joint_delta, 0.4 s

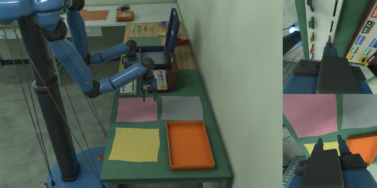R joints -18 13 98 0 -111 -72, 489 -79 142, 0 1 -100, 100 1 0, 50. L joints 17 -7 110 0 -104 73, 378 309 81, 0 0 -100, 100 0 0, 4. Torso joints 805. Base. Camera 505 -1400 1070, -4 83 -56, 100 1 -5

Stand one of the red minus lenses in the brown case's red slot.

R500501499500500500500 L519579466500453481501 B500500500
